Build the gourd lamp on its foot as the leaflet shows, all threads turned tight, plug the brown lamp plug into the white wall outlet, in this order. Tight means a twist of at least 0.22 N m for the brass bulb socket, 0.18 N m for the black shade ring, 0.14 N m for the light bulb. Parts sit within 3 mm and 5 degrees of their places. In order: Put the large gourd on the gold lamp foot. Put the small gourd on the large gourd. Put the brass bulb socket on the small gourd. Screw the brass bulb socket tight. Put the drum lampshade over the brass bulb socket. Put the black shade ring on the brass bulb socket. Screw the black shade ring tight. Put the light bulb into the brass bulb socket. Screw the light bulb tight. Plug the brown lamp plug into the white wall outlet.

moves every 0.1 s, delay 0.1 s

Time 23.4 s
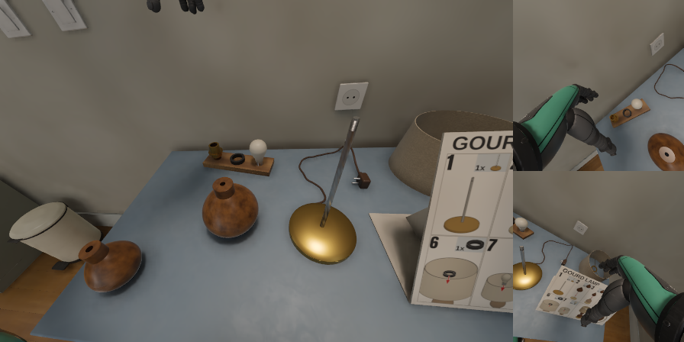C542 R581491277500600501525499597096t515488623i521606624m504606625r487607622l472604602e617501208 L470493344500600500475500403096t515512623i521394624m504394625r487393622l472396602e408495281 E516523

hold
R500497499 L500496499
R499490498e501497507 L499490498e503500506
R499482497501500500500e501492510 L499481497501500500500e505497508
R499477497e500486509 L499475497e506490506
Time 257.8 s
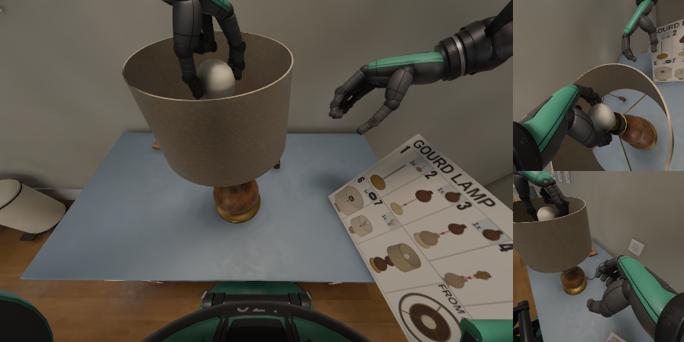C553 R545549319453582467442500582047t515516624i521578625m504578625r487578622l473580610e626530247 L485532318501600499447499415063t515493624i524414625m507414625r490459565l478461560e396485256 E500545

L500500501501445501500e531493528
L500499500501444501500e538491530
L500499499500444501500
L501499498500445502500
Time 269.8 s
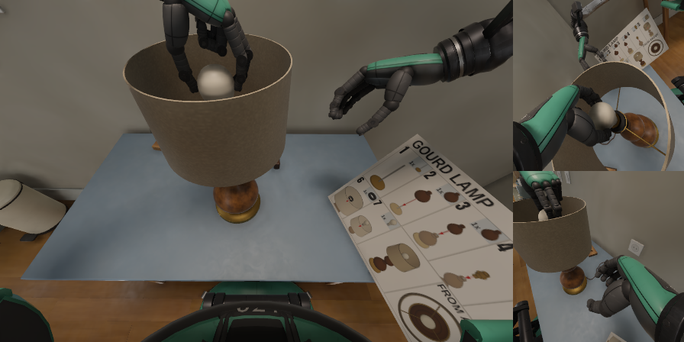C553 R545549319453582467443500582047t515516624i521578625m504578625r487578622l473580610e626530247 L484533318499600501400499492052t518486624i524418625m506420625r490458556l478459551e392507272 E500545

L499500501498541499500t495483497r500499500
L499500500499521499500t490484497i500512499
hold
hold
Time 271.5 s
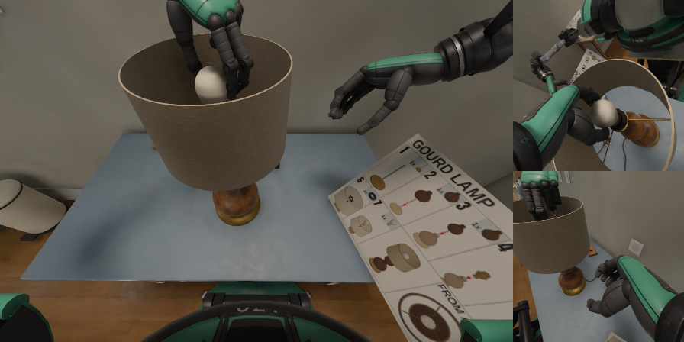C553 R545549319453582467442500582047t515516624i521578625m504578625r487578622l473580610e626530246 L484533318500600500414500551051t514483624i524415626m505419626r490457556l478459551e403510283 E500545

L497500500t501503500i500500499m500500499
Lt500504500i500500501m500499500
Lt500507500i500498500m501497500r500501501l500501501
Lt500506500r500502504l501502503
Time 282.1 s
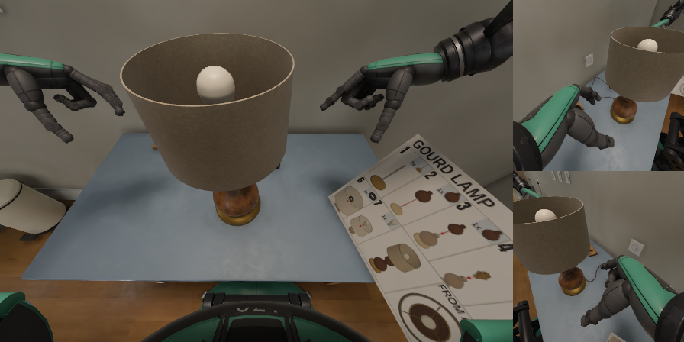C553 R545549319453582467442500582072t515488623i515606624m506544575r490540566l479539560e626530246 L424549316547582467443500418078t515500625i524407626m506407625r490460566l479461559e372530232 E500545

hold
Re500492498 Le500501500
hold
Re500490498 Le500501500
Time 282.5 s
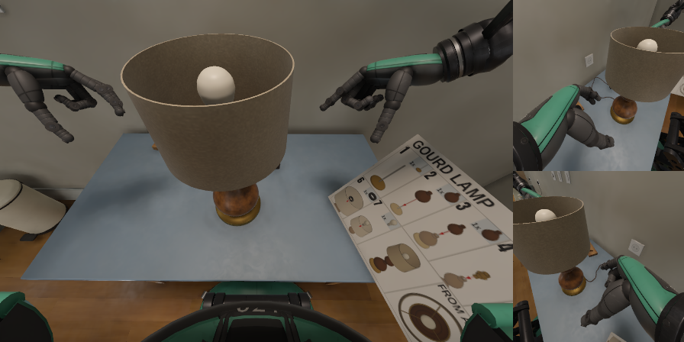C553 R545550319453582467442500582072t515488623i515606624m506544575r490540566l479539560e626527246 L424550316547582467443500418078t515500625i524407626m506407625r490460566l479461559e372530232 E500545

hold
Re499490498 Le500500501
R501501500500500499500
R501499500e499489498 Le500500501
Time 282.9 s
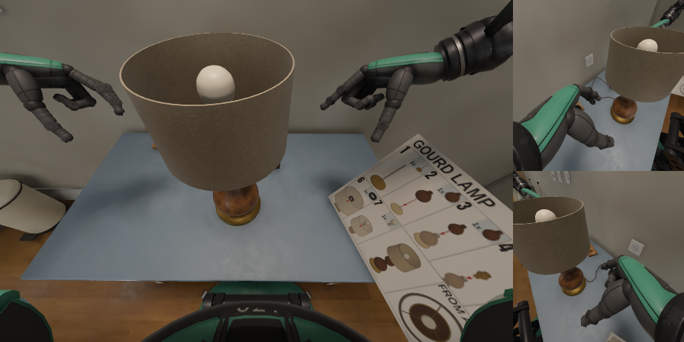C553 R544549319453582467442500582072t515488623i515606624m506544575r490540566l479539560e626523245 L424549316547582467443500418078t515500625i524407626m506407625r490460566l479461559e372530232 E500545

Re498488499
Re499487496
hold
hold
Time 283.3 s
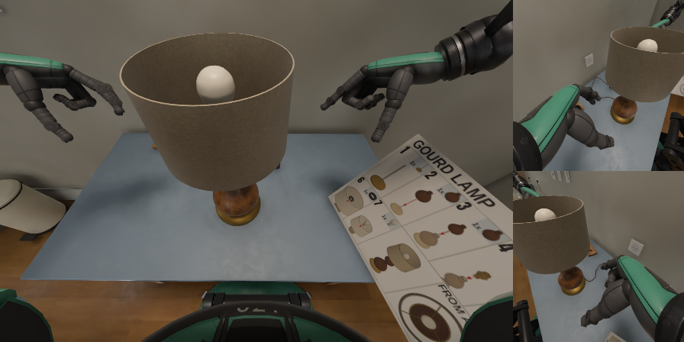C553 R545549319453582467442500582072t515488623i515606624m506544575r490540566l479539560e626518244 L424549316547582467443500418078t515500625i524407626m506407625r490460566l479461559e372530232 E500545

L500499500
hold
hold
R499501503500501500500t500511502i500495502
R498503507500502500500t500516502i500489502
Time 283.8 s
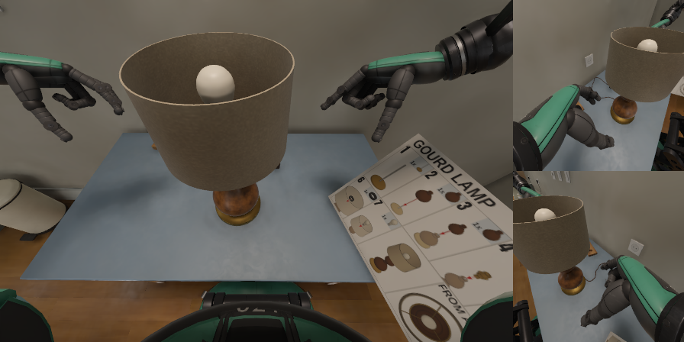C553 R545549319453582467442500582071t515488623i515606624m506544575r490540566l479539560e626517244 L424549316547582467443500418078t515500625i524407626m506407625r490460566l479461559e372530232 E500545

R495507512500504501500t500515501i500489501
R493512517499505501500t500511500i500488500
R491519524499507501500t500503500i500490500e495501518
R489524529499509501500t500503500i500495500e494506522
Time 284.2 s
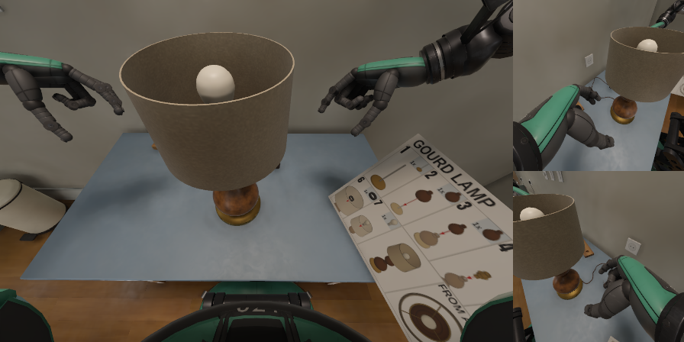C553 R542553325451581469447500585046t515506625i515590625m506544574r490540566l479539560e624516247 L424549316547582467443500418078t515500625i524407626m506407625r490460566l479461559e372530232 E500545

R488530530500510502500t500504500e493508523
R487533530500510502500t500514499i500491500m500500498r500500498l500500499e492507523
R487535529500511502500t500501500i500498500m499500500r500499500l500499500e491508524
R487537528500511502500t501510499i501487499m500500498r500500499l500500499
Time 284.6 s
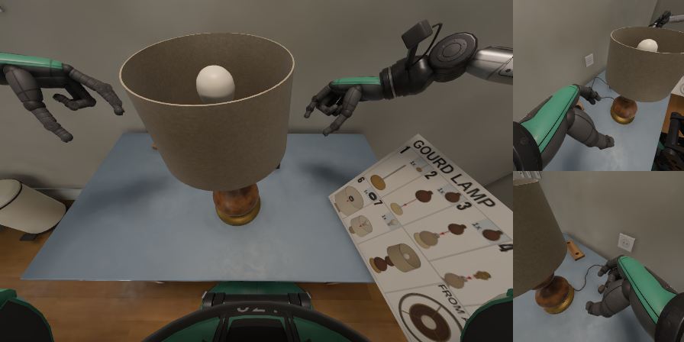C553 R537565338445580475459501591034t515514624i515582626m506544573r490540565l479539559e621518257 L424549316547582467443500418078t515500625i524407626m506407625r490460566l479461559e372530232 E500545

R488539526500511502500t500494500i500504500m500500501r500500501l500500501
R488542524500511502500
R489544523500512502500
R489545521500512502500e483505524
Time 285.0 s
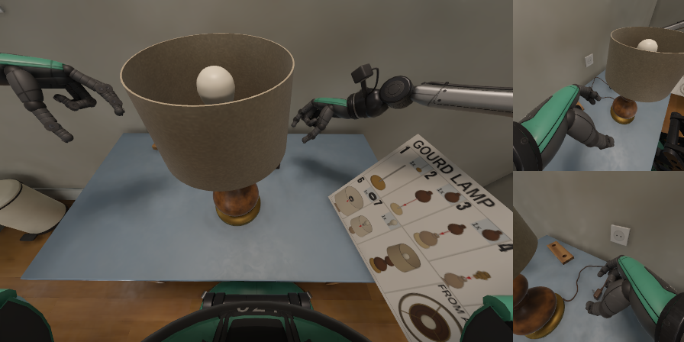C553 R531582349440578483473501596038t515510624i515584626m506544574r490540566l478539560e616522267 L424549316547582467443500418078t515500625i524407626m506407625r490460566l479461559e372530232 E500545

R489547517500512502500e480503525
R489548515500512502500t500499500e477503526
R490547512501511502500
R492545509501510502500
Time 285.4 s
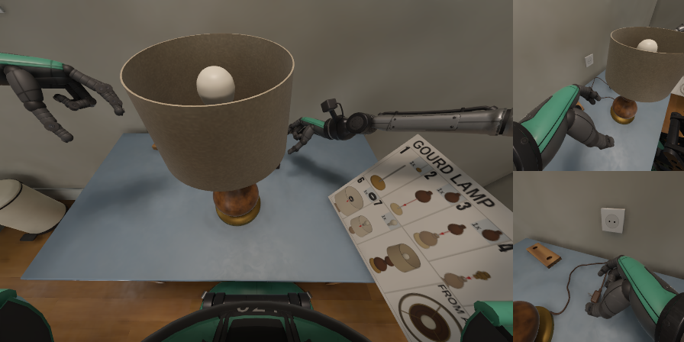C553 R526601357435576492489501599041t515508624i515585626m506544574r490540566l478539560e608524278 L424549316547582467443500418078t515500625i524407626m506407625r490460566l479461559e372530232 E500545

R493539506501508501500e475503521
R495531503500507501500e479505517
R497521501e486505511
R498513501500503500500e491502506
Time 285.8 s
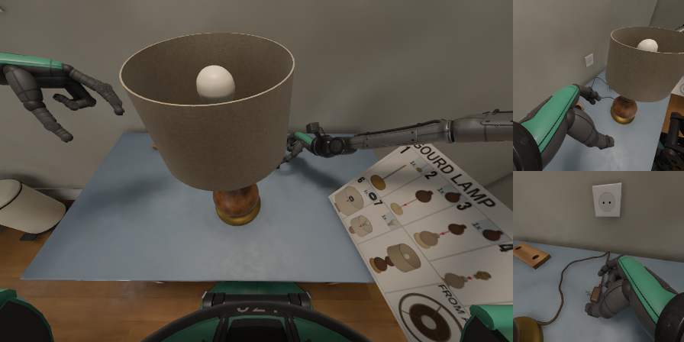C553 R523616359433574499499501600041t515508624i515585626m506544574r490540566l478539560e599527286 L424549316547582467443500418078t515500625i524407626m506407625r490460566l479461559e372530232 E500545

hold
R500501500
hold
hold
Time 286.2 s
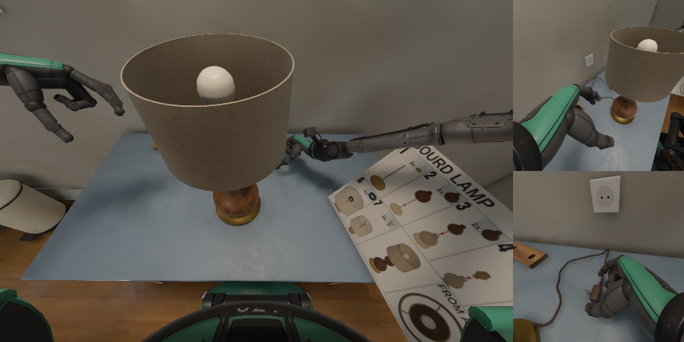C553 R523619359433574500501500600041t515508624i515585626m506544574r490540566l478539560e596529288 L424549316547582467443500418078t515500625i524407626m506407625r490460566l479461559e372530232 E500545

R499502501500499500500t500503500i500498500
R498506501t500505500i500496500
R498511502501498500500i500496500
R497515502501498500500t500504500i500496500
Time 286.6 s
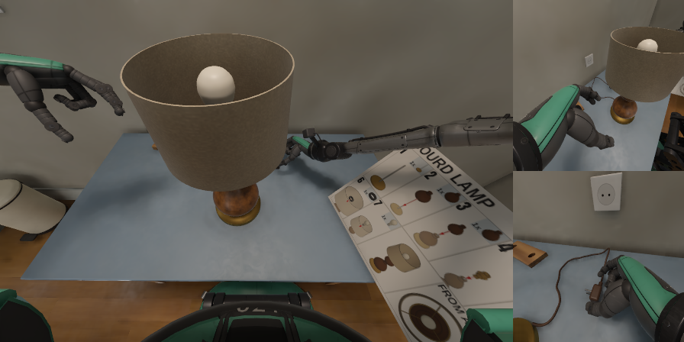C553 R522621360433574500500500600037t515511624i515583626m506544574r490540566l478539560e596530288 L424549316547582467443500418078t515500625i524407626m506407625r490460566l479461559e372530232 E500545

R499518502t500503500i500496500
R500516502t500503500i500495500
R500511501500500500500t500503500i500495500
R500506500t500504500i500494500
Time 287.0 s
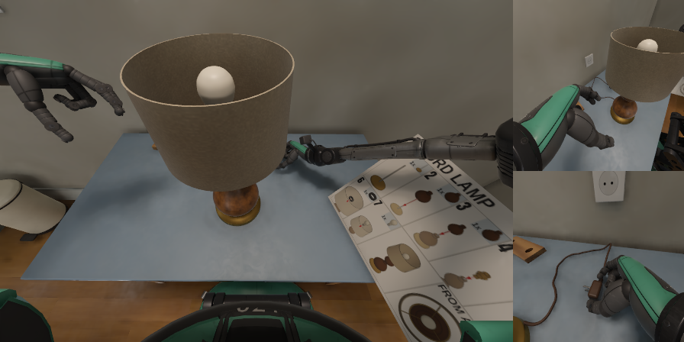C553 R522627361433574499498500600030t515515624i515577626m506544574r490540566l478539560e596539287 L424549316547582467443500418078t515500625i524407626m506407625r490460566l479461559e372530232 E500545

Rt500504500i500494500
R500502499t500504500i500494500
Rt500499500i500493500
R500501499i500492499
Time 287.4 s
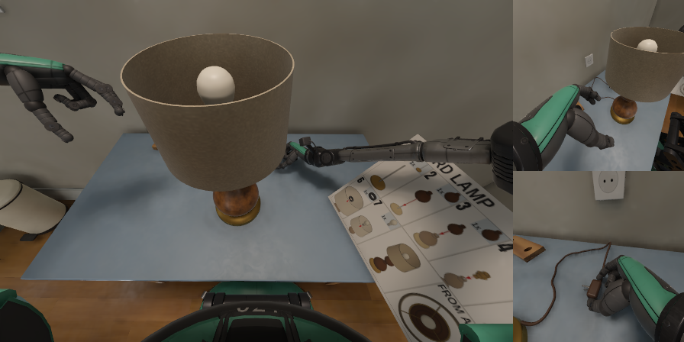C553 R522628361433574499498499600027t515517625i515574626m506544574r490540566l478539560e596541287 L424549316547582467443500418078t515500625i524407626m506407625r490460566l479461559e372530232 E500545

Rt500506499l501500499
Rt501524495i502478493m500500498r500500498l501500498
Rt504541487i506463484m500500497r500500497l501500497
Rt505550478i508455475m500500497r500500497
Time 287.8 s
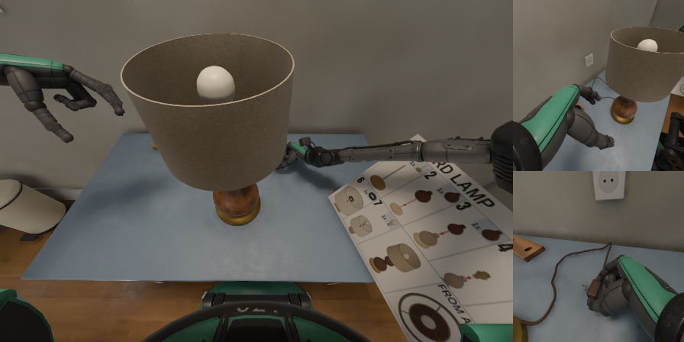C553 R522628360433574499498500600022t515519624i515568625m506544573r490540565l479539559e596541287 L424549316547582467443500418078t515500625i524407626m506407625r490460566l479461559e372530232 E500545

Rm500500497r500500497l501500497
Rt506549477m500500497r500500497
Rm500500497r500500497l500500498
Rt506547478i508453475m500500497r500500497l500500498
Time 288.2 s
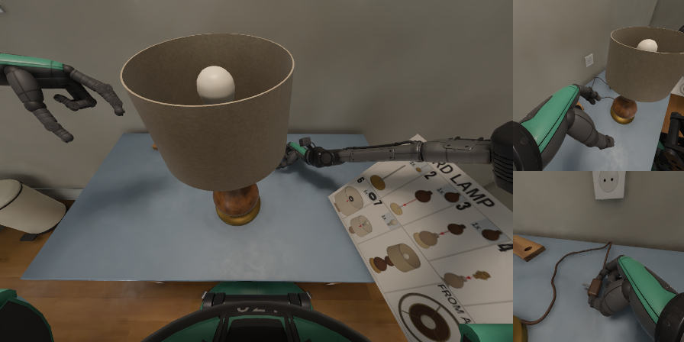C553 R522628360433574499498500600019t515523623i516571625m506544569r490540561l479539555e596541287 L424549316547582467443500418078t515500625i524407626m506407625r490460566l479461559e372530232 E500545

hold
Ri508452474m500500497r500501497l500501498
hold
Rt505544479m500500497l500501498
hold
R500498500i508450474m500501498r500501499l500501499
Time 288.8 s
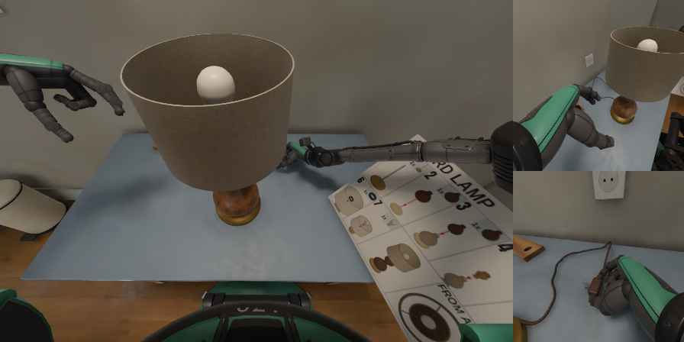C553 R522628360433574499498500600018t515525623i516573625m506544564r490541557l478540552e596541287 L424549316547582467443500418078t515500625i524407626m506407625r490460566l479461559e372530232 E500545

R500495500
R500491501499501501500
R500487501497502503500r499502499
R501482501494505506500
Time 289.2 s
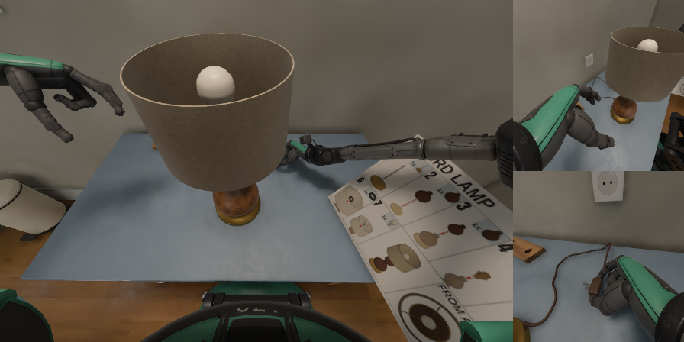C553 R522626361433574499499501600019t514525623i516573625m506545563r490542556l478541551e597539287 L424549316547582467443500418078t515500625i524407626m506407625r490460566l479461559e372530232 E500545

R501479501492508508500
R500478503489511511500
R500478504487513513500
R501479506486515514500
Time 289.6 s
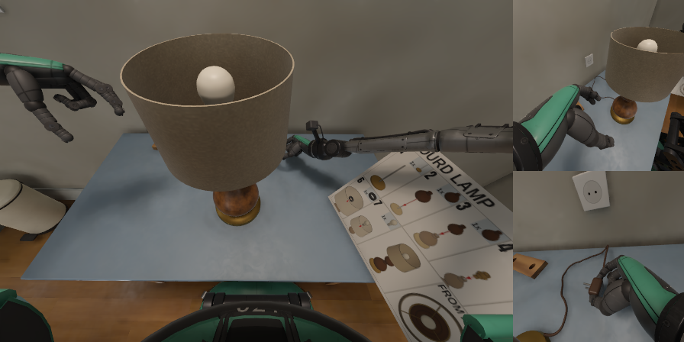C553 R522617362423564499511515598019t514525623i516573625m506545563r490543556l478541551e599535286 L424549316547582467443500418078t515500625i524407626m506407625r490460566l479461559e372530232 E500545

R501479508485515514500
R500481509485515514500
R500480511485515514500
R500481512485515515500
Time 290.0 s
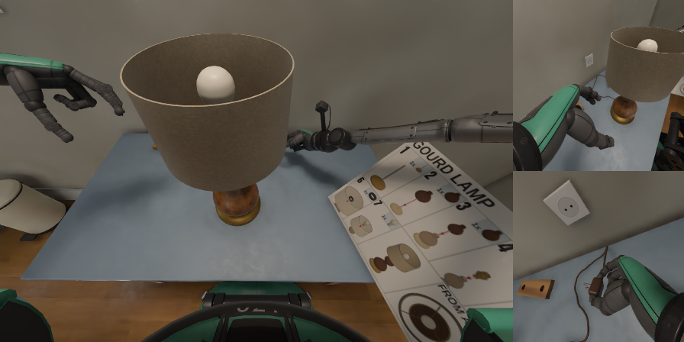C553 R522608365412547505526539588018t514525623i515573625m506545563r490543556l478541551e599530286 L424549316547582467443500418078t515500625i524407626m506407625r490460566l479461559e372530232 E500545

R500482513485515515500
R499483515484516515500e499499501
R498484516484516515500e497499502
R500486517484517516500e496500503
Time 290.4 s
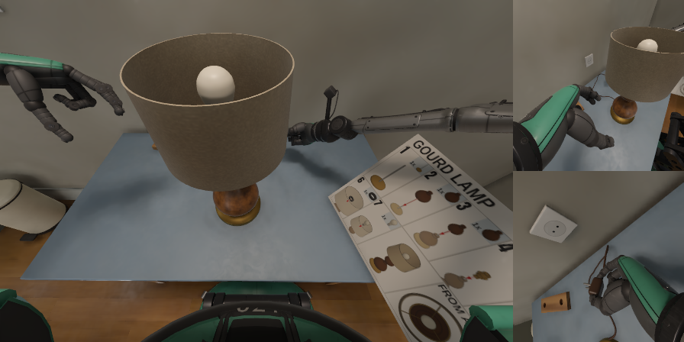C553 R521600371406530516532563571018t514526623i515573625m506545563r490543556l478541551e598527286 L424549316547582467443500418078t515500625i524407626m506407625r490460566l479461559e372530232 E500545

R499484518484516516500e495500504
R498487517484516515500t508542480i509449474e495502504
R497487519485516515500
R498489520485516515500
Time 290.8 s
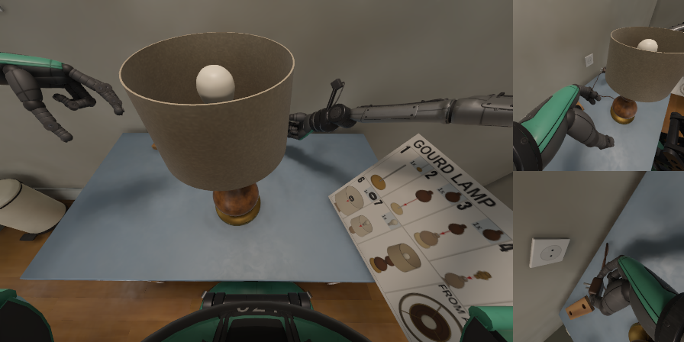C553 R520594379407514534529584546018t515526623i515573625m506545563r490543556l478541551e597527287 L424549316547582467443500418078t515500625i524407626m506407625r490460566l479461559e372530232 E500545

R498490519485516516500e492507506
R497491519485516516500e493508504
R498493520485515515500t503542479e491509505
R498493521486514513500e488509507
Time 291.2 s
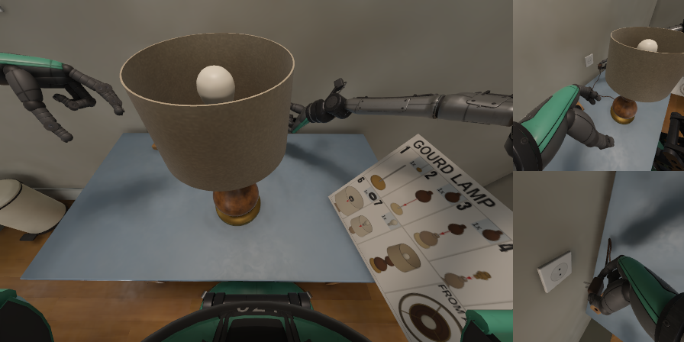C553 R520590388415503552516597521018t518526623i514574624m506545563r490543556l478541551e593530290 L424549316547582467443500418078t515500625i524407626m506407625r490460566l479461559e372530232 E500545

R498495521488512512500e487511507
R499497519491510509500e487510507
R499498516493507507500
R499498512496504504500t503541480i510448473
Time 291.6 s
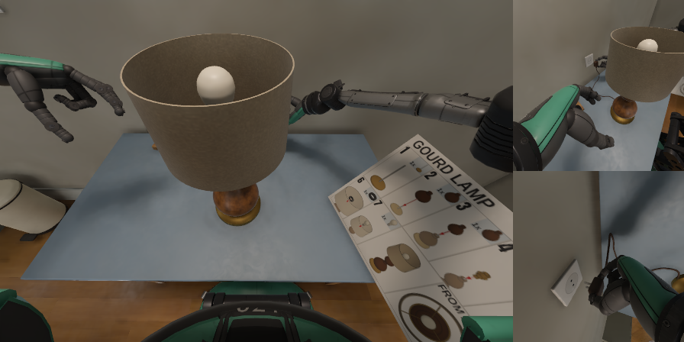C553 R519588397424500565503600503018t516526623i514574624m506545563r490543556l478541551e588534292 L424549316547582467443500418078t515500625i524407626m506407625r490460566l479461559e372530232 E500545

R500499508498502502500
hold
hold
hold
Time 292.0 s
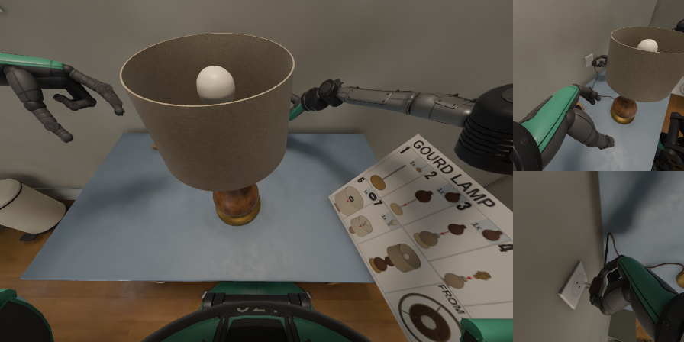C553 R519588400425500567500600500018t514527623i515575625m506545563r490543556l478541551e585536294 L424549316547582467443500418078t515500625i524407626m506407625r490460566l479461559e372530232 E500545

hold
hold
R501499500
hold
hold
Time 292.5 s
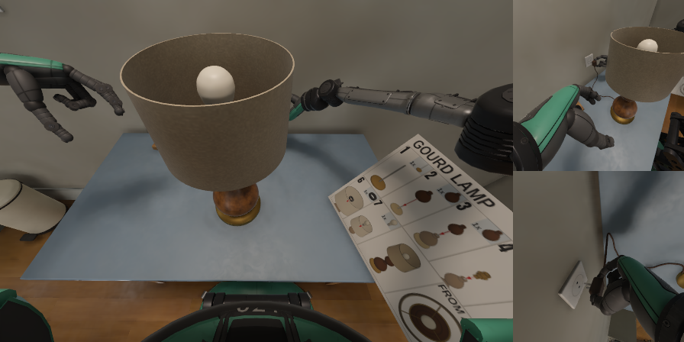C553 R519588400426500567500600500018t513527623i515575625m506545563r490543556l478541551e585536294 L424549316547582467443500418078t515500625i524407626m506407625r490460566l479461559e372530232 E500545

R500499500
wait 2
R500499502500502500500t507540480
R500498503499503501500
R500497505499504501500
R500497506499504501500
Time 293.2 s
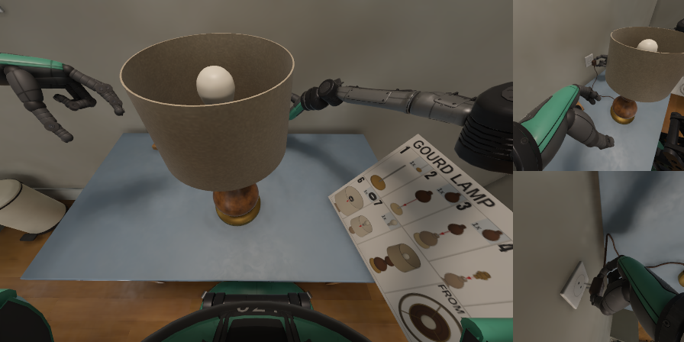C553 R520587401427500568499600500018t513527623i515575625m506545563r490543556l478541551e585535294 L424549316547582467443500418078t515500625i524407626m506407625r490460566l479461559e372530232 E500545

R499497506499503501500
R499499505
R499500504
R498501503
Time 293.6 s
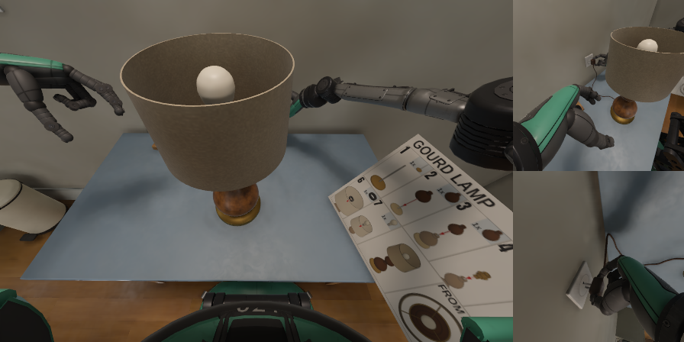C553 R520586403430500571498600498018t514527623i515575625m506545563r490543556l478541551e582535295 L424549316547582467443500418078t515500625i524407626m506407625r490460566l479461559e372530232 E500545

R498500503
R498500504
R499500504
R499499504t508540481i509448474
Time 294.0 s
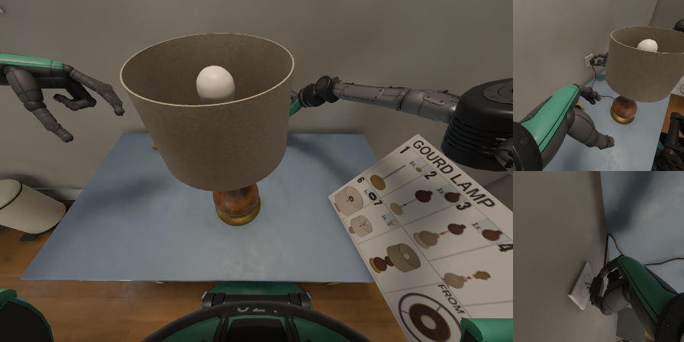C553 R519587405430500571498600498018t513527623i515575624m506545563r490543556l478541551e580536296 L424549316547582467443500418078t515500625i524407626m506407625r490460566l479461559e372530232 E500545

R499499503
hold
R499500502
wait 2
R499500503
R498499505
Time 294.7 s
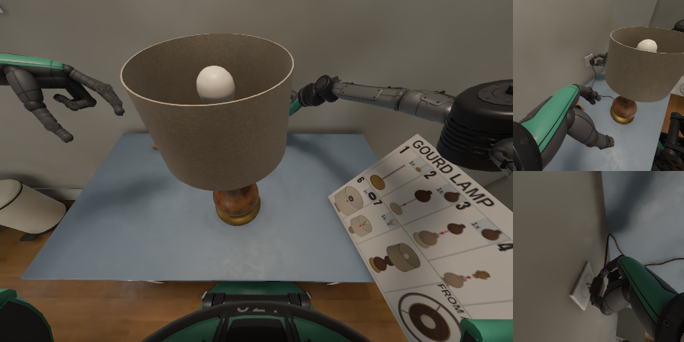C553 R519587406430500571498600498018t513527623i515575624m506545563r490543556l478541551e580537296 L424549316547582467443500418078t515500625i524407626m506407625r490460566l479461559e372530232 E500545

R497499507
R497499509
R496499511
R494499510
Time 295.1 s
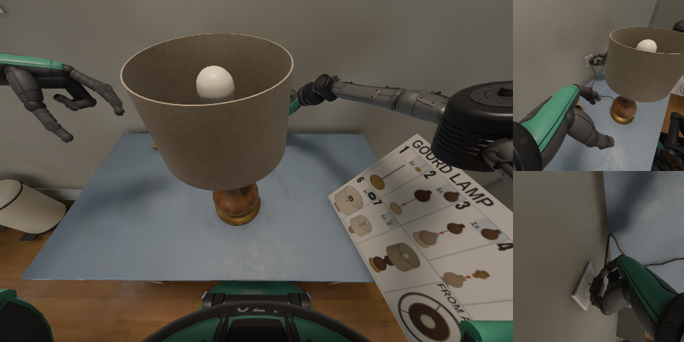C553 R519586407430500571498600498018t513527623i514575624m506545563r490543556l478541551e578538297 L424549316547582467443500418078t515500625i524407626m506407625r490460566l479461559e372530232 E500545

R493498511
R493498513t508541480i510448476
R492499515
R491499516
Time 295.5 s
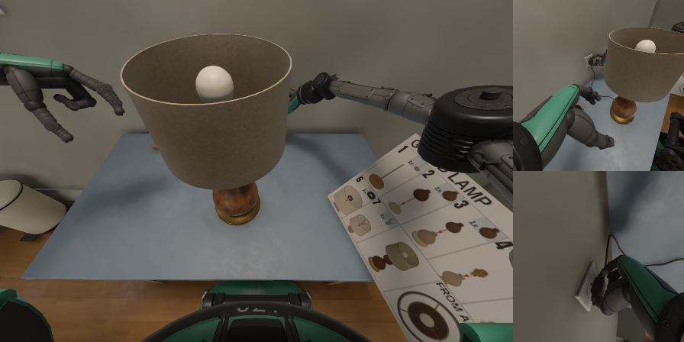C553 R518586410429500571498600498017t511529622i514576624m506545563r490543556l478541551e574539298 L424549316547582468443500418078t515500625i524407626m506407625r490460566l479461559e371530233 E500545

R490499514
R490500512
R490500512
hold
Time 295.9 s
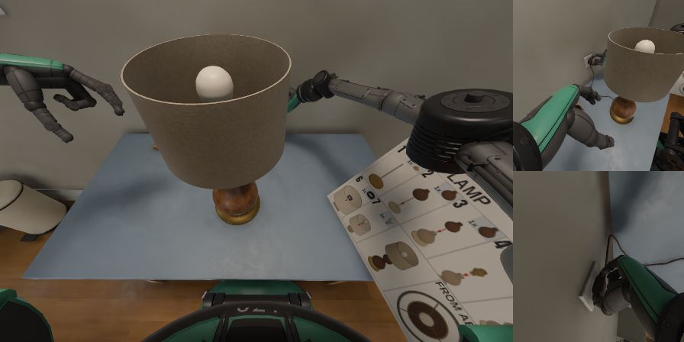C553 R518586411429501571498600497016t509530621i514578624m506545563r490543556l478541551e571541299 L424549316547582468443500418078t515500625i524407626m506407625r490460566l479461559e371530234 E500545

R491500509
R493501506
R495501502501501500500
R496501499
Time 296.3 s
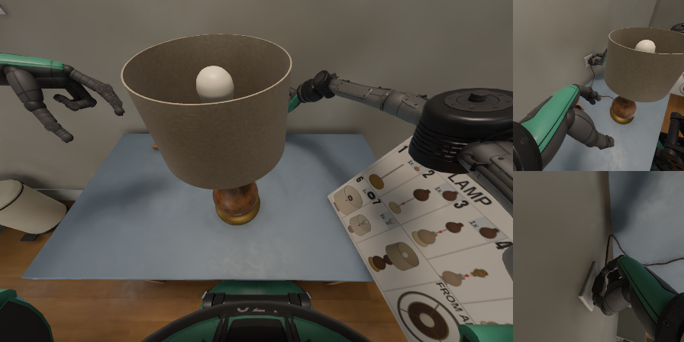C553 R519586411430501571498600497016t510530621i514578624m506545563r490543556l478541551e572540299 L424549316547582468443500418078t515500625i524407626m506407625r490460566l479461559e371530233 E500545

R497501497
R498501497
R498501497
hold
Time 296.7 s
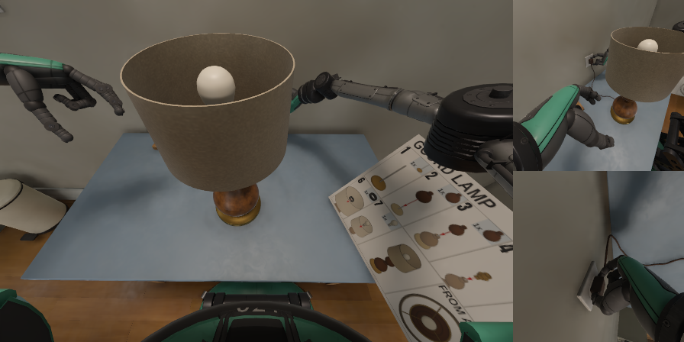C553 R519586409430500572498600498016t512530622i515577624m506545563r490543556l478541551e577538296 L424549316547582467443500418078t515500625i524407626m506407625r490460566l479461559e372530232 E500545

hold
Rt507538482i508449478
Rt505526491i506458487m500500502r500499502l500500501
Rt503500500i501485499m500499506r500499503l500499503
Rt502480502i500507501m500497509r500498508l500499505
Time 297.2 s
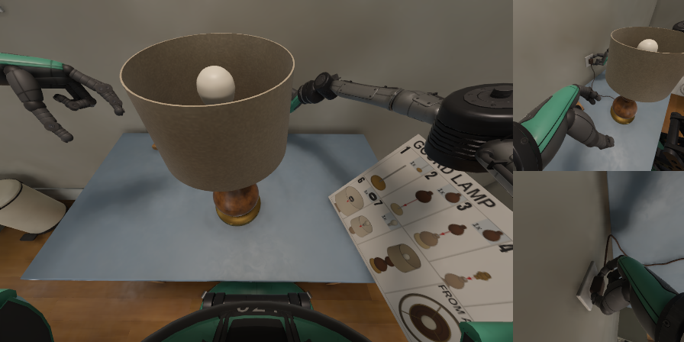C553 R519586408430500572498600498017t513529622i515577624m506545563r490543556l478541551e577538296 L424549316547582467443500418078t515500625i524407626m506407625r490460566l479461559e372530232 E500545

Rt502479501i500512500m500499508r500499505l501499504
Rt502480501i500514500m500500506
Rt500492500i499513500m500501503r500500502l500500502
Rt500499500i499512499l500500502
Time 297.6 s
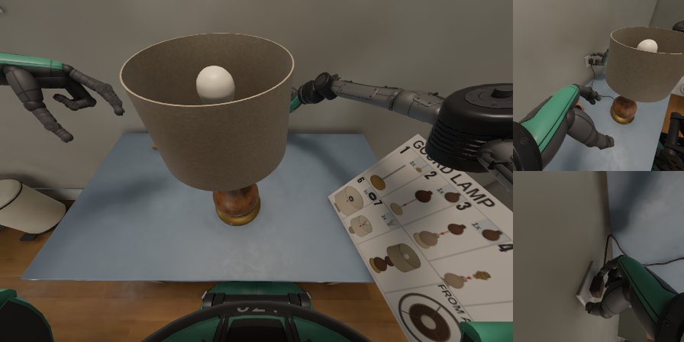C553 R519586408430500572498600499039t515507625i516581625m506543573r490541563l478540556e577538297 L424549316547582467443500418078t515500625i524407626m506407625r490460566l479461559e372530232 E500545

Ri498512499r500500502
Rt500502500r500500502l501500501
Rt500501500i498513499
R499504498r500499501l501499501
Ri498514498
R499504497
R499504496i498515498
